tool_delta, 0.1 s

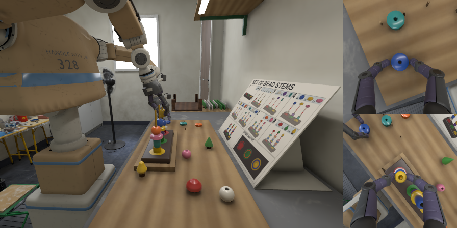R -45 162 657, 27 92 28, 73 0 -69, 20, tips 0 -17 146, 0 19 146. L -33 270 895, 36 92 -15, -40 0 -92, 45, tips 0 31 146, 0 -30 147. Base. Camera 300, -1 25 97, 100 2 0

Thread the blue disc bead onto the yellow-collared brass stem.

R496501509500500500499t500499500i500501500 L498500503500500500482t500494500i500506500 B500500500
